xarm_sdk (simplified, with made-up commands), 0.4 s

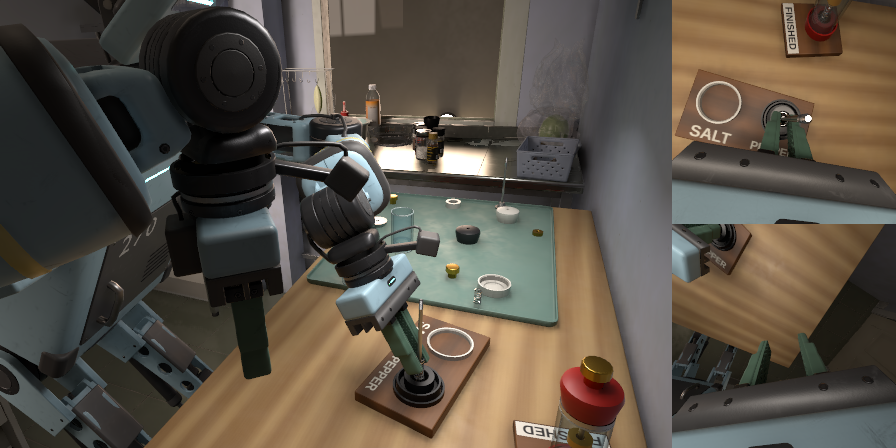R 438 -351 1041, 0 0 -100, 49 -87 0, 39. L 561 -167 883, 47 -17 -87, -34 -94 0, 12. Base. Camera 579 -619 1272, -22 89 -41, 98 21 -5
right.set_servo_cartesian([438.4, -351.0, 1041.4, 179.9, 0.1, 29.4])
right.set_gripper_position(301)
left.set_servo_cartesian([561.0, -167.1, 882.6, -179.9, -29.8, -20.1])
left.set_gripper_position(89)
base.move(0.0, 0.0, 0.0)

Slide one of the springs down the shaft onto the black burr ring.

right.set_servo_cartesian([438.3, -351.0, 1041.4, 179.9, 0.1, 29.4])
left.set_servo_cartesian([561.1, -167.0, 882.3, -179.9, -29.9, -20.1])
left.set_gripper_position(321)
base.move(0.0, 0.1, 0.0)
